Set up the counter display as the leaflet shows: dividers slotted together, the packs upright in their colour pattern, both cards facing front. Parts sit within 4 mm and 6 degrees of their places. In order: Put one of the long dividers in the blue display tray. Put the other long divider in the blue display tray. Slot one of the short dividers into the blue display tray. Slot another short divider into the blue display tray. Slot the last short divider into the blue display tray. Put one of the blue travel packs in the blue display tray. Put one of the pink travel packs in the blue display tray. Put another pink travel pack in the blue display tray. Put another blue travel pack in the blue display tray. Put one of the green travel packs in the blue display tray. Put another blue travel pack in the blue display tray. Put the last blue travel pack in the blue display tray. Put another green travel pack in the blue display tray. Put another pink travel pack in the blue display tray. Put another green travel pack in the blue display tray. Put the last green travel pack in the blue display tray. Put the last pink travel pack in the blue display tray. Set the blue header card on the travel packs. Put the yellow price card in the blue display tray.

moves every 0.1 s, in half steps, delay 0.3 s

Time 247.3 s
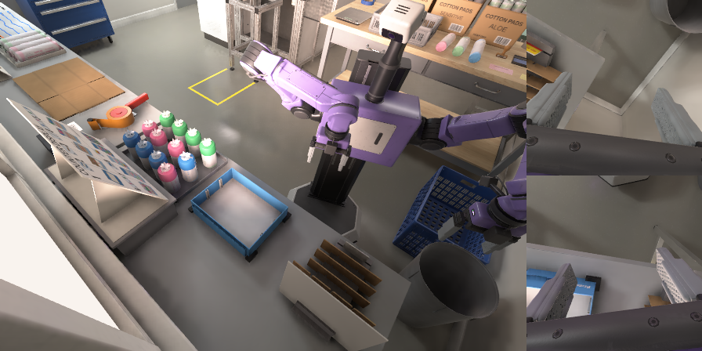C550 R558658395500600500595500468094e499600454 L632646321500600500595500468094e684596387

hold
R500496500 L500496500
R500488500e500488500 L500488500e500488500
R500476500e500476500 L500476500e500476500
R500464500e500462500 L500464500e500462500
R500452502e500456500 L500452502e500456500
R500442500e502448502 L500442500e498450502
R500442500e502448502 L500442500e498448502
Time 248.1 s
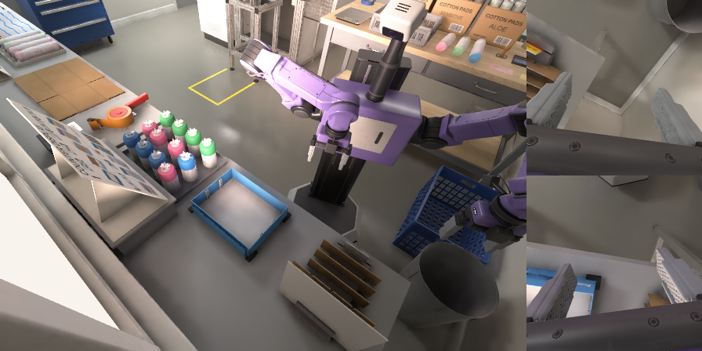C550 R558655395500600500595500468094e499598455 L632644320500600500595500468094e684594387

R500448500e502448502 L500448500e498450502
R500452500e500452500 L500452500e500452500
R500452500e500452500 L500452500e500452500
R500452500e500452500 L500450500e500452500
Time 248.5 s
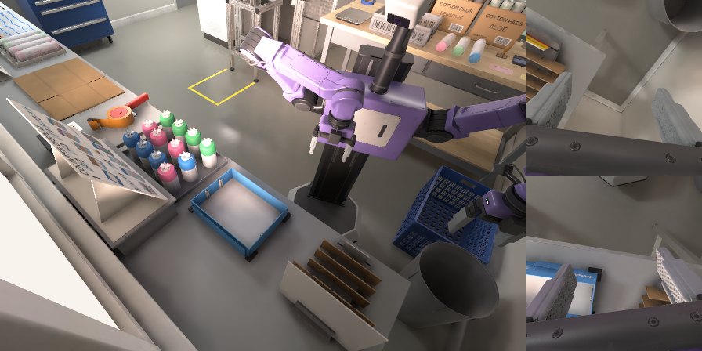C550 R558645395500600500595500468094e499589455 L632634321500600500595500468094e684585387

R500452500e500452500 L500450500e500452500
R500454500e500452500 L500454500e500452500
R500454500e500452500 L500454500e500452500
R500454500e500452500 L500454500e502452500
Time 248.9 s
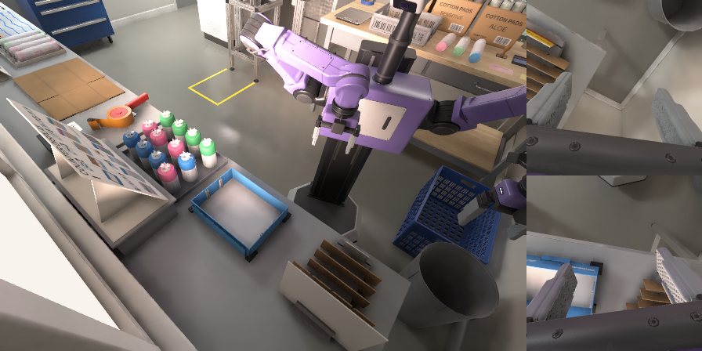C550 R558637395500600500595500468094e499579455 L632625320500600500595500468094e684576387

R500450502e500452500 L500450500e500452500
R500452502e500452500 L500452502e502452500
R500450500e500452500 L500452502e500452500
R500452500e500452500 L500452500e500452500
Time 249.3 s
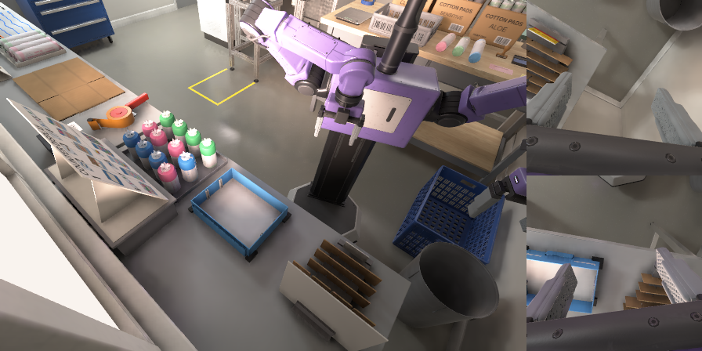C550 R558628395500600500595500468094e499570455 L632616320500600500595500468094e683567387

R500452500e500452500 L500452500e500452500
R500458500e498454498 L500456500e502452500
R500464500e496456496 L500464500e504454498
R500476500e496468496 L502476500e504468498
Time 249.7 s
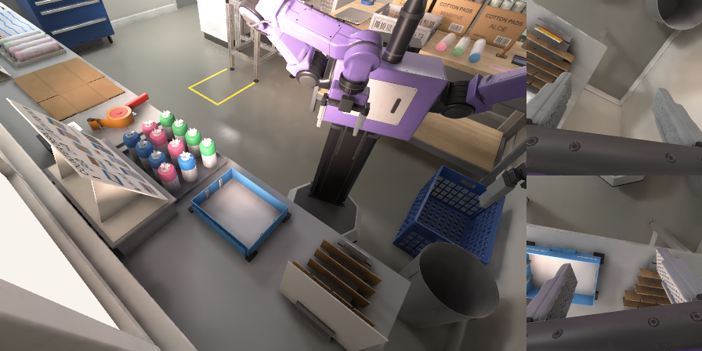C550 R558618395500600500595500468094e499561455 L632606321500600500595500468094e684558387

hold
L500498500
hold
R500498500
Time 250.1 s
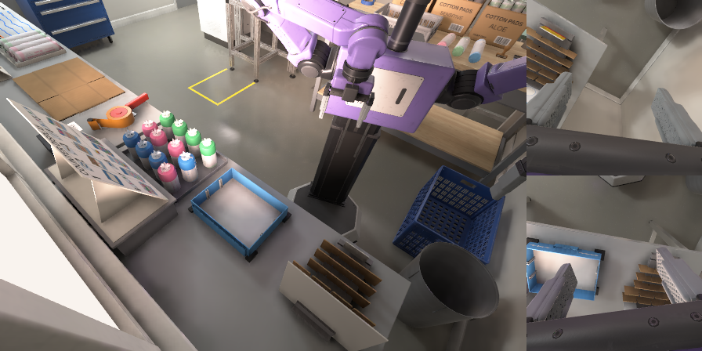C550 R558611395500600500595500468094e499553454 L632599321500600500595500468094e684550387

hold
hold
B500500497
B500500490
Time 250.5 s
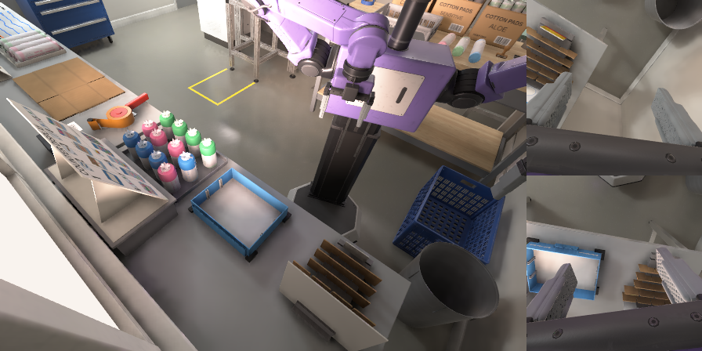C550 R558611395500600500595500468094e499553454 L632599321500600500595500468094e684549387

B500500480
B500500470
L496498502 B500500460
B500500451
R498500502 L496500502 B500500443
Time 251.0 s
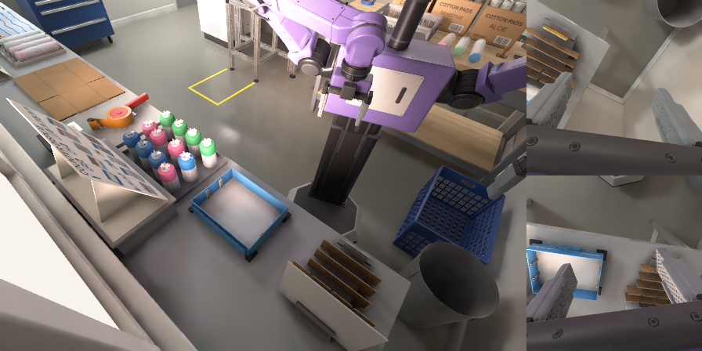C550 R557611397500600500594500465094e498553458 L629599320500600500594500465094e682549385

B500500437
B500500431
B500500426
R500498502 B500500422
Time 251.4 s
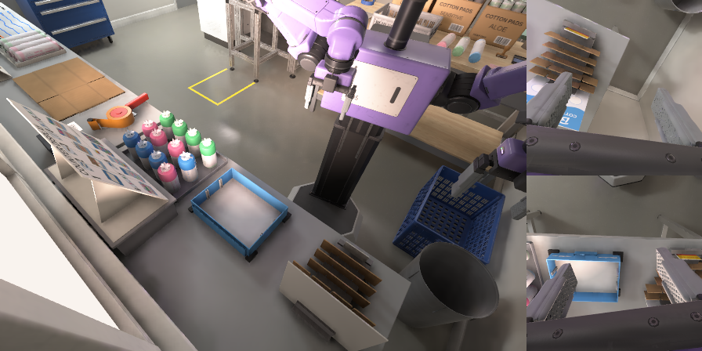C550 R547611405500600500588500453094e498553473 L607599319500600500588500453094e669549376

L498498500 B500500420
B500500418
R500500502 B500500418
B500500420
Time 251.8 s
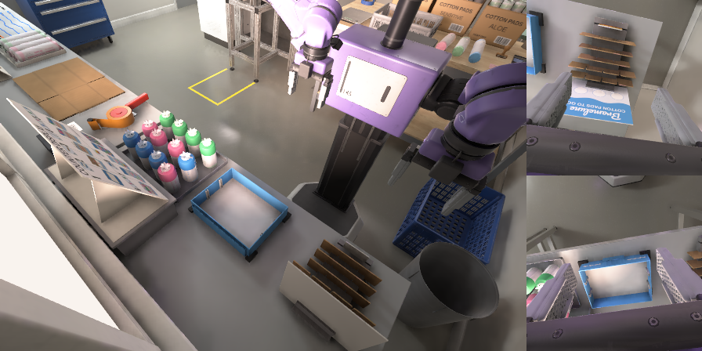C550 R535611421500600500576500435094e502553498 L575599324500600500576500435094e648549365

B500500423
B500500427
B500500432
L502500500 B500500438
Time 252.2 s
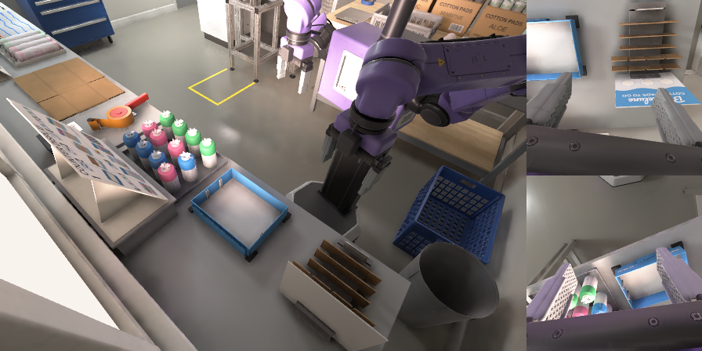C550 R526611441500600500558500418094e513553524 L541599337500600500558500418094e622549360

B500500445
L502500498 B500500453
B500500462
B500500471
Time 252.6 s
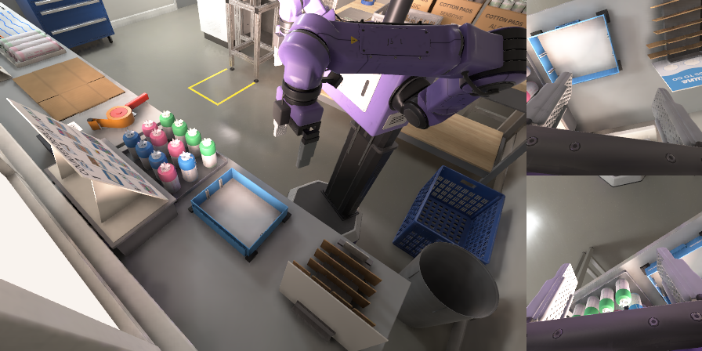C550 R523611459500600500540500408094e527553543 L516599354500600500540500408094e600549360

R500498496 L502500498 B500500481
L504500498
R500500496 L504500496 B506500497
B518500495
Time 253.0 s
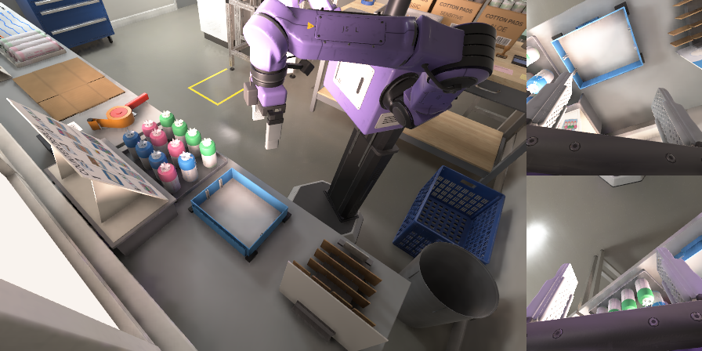C550 R522611469500600500529500404094e536553553 L504599365500600500529500404094e587549362

B533500490
B546499486
B555499482
B559499481
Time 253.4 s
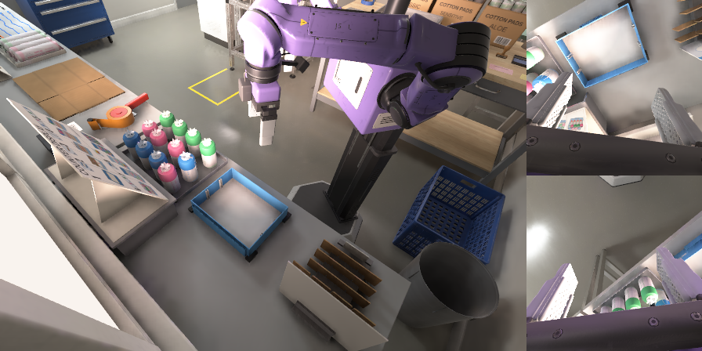C550 R521610471499600500526500404094e535553553 L500598368499600500526500404094e582549361

B558499482
B553499483
B544499486
B532500491
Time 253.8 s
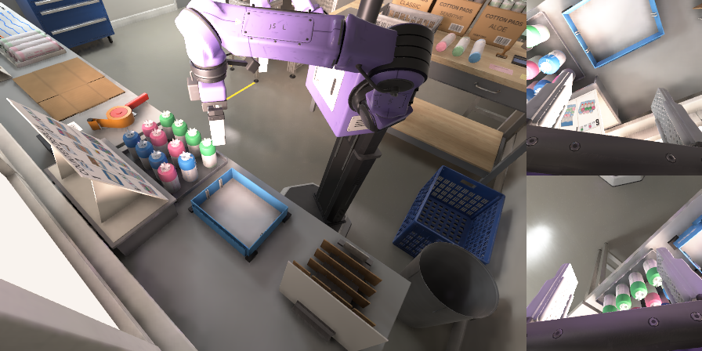C550 R497611470500600500522500402094e518553551 L472599368500600500522500402094e556549358

B517500496
B505500502
B499500511
L510494501 B499500523
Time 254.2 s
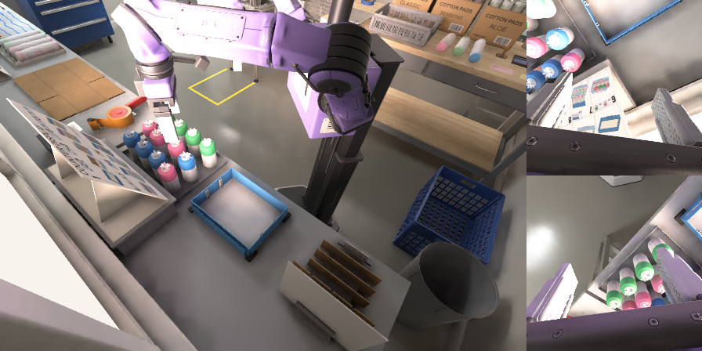C550 R480611470500600500518500402094e503553550 L450599369500600500517500402094e533549355

B499500535
R494502496 L494504496 B500500546
L496504494 B500500556
B500500564
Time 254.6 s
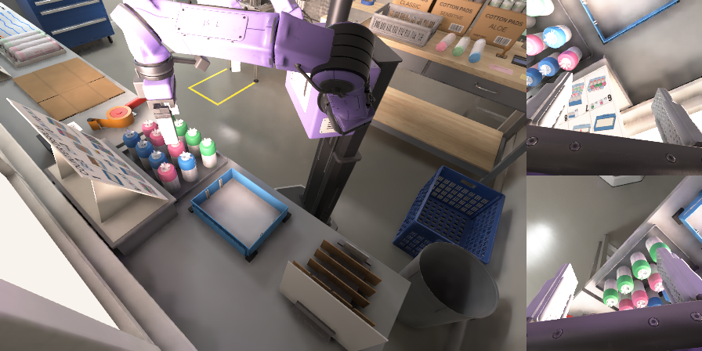C550 R479611468500600500519500402094e499553548 L451599367500600500519500402094e535549354

B500500570
L506496500 B500500575
B500500578
R498500498 B500500579
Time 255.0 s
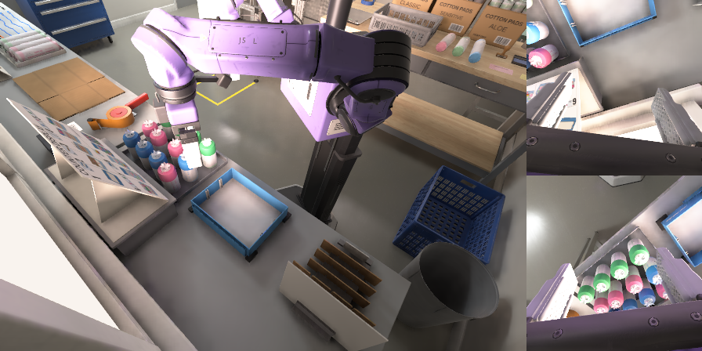C550 R477611452500600500536500407094e485552536 L467599347500600500536500407094e552549350

B500500578
L502500500 B500500576
B500500571
B500500565
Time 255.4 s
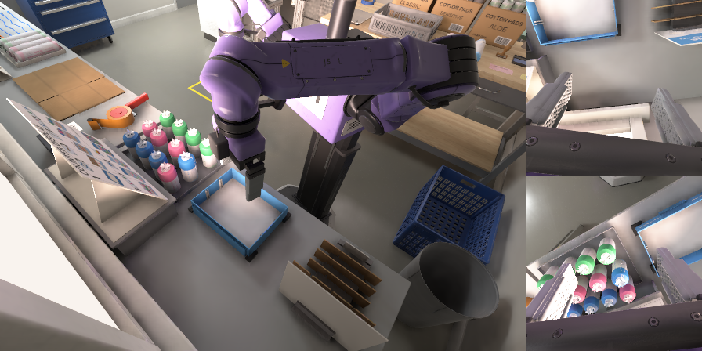C550 R481611432500600500556500417094e470552515 L495599328500600500556500417094e577549349

R500500504 B500500557
L496500502 B500500548
B500500538
B500500527
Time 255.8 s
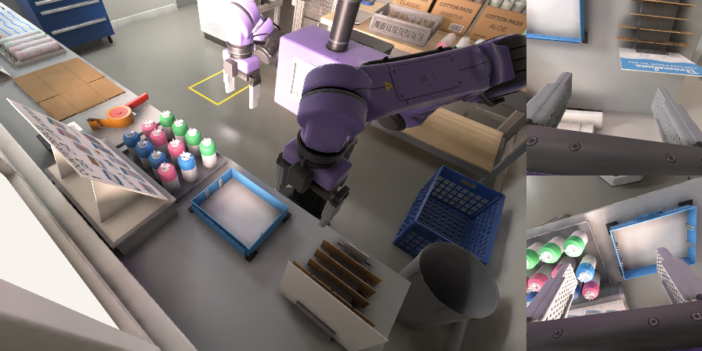C550 R488611416500600500571500429094e460552493 L522599316500600500571500429094e600549354

R498500502 L498498502 B500500515
L496498502
hold
hold
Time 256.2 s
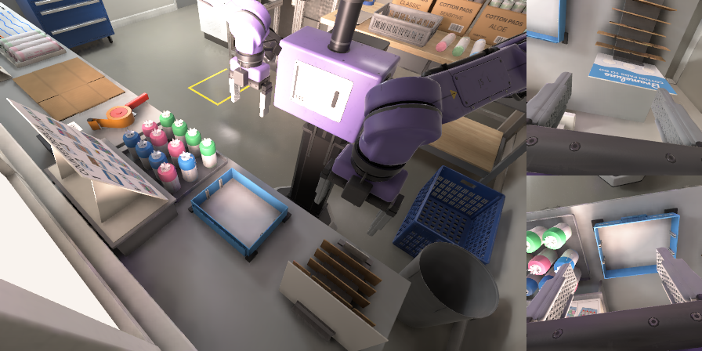C550 R495611405500600500580500440094e456552480 L542599311500600500580500440094e611549358

hold
hold
hold
R481508509494492502500 L519502508500510500460
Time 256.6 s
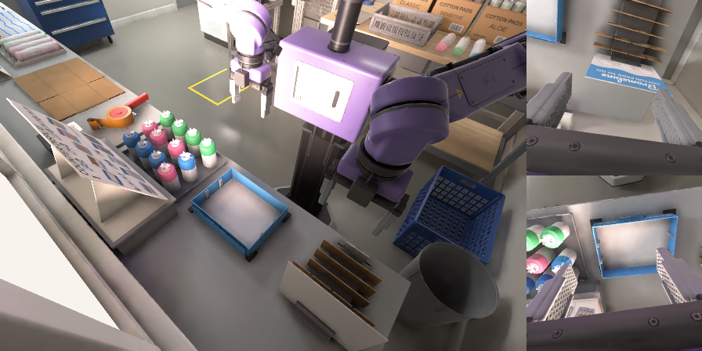C550 R495611405500600500581500441094e456552479 L543599311500600500581500441094e612549359

R460520519488484503500 L541504513500522500460
R439528531482474505500 L559516519500532500460
R431532537480470504500 L563528521500538500469
R427536539477468506500e451602589 L551542514500542500500
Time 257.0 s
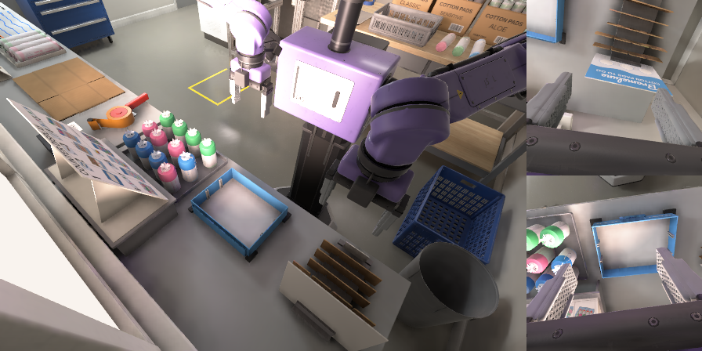C550 R495611405500600500581500441094e455553480 L543599311500600500580500441094e613549359

R425538536477468506500 L532546506500542500500
R423538536477466508500 L514550499500542498500
R423536536477466506500 L504550496500540498500e516536475
R423536538477466506500 L500560496500540498500
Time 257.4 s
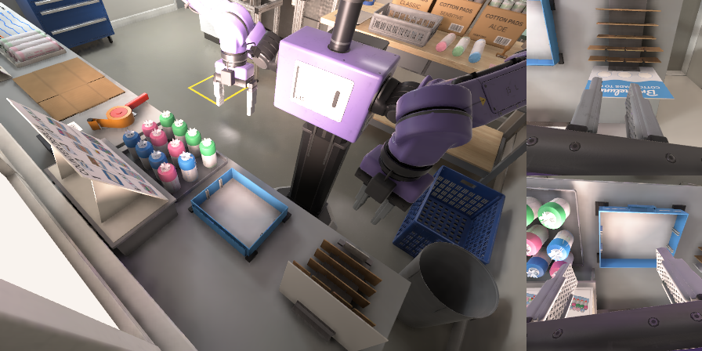C550 R482617411499599485591495458094e446567495 L555604315499600500563500422030e626553358

R425534538477468506500 L496570494500540500500
R427534539477468508500 L493580491500542500500
R427536537477468508500 L493582489500542500500
R427536537477468508500 L491582489500542500500
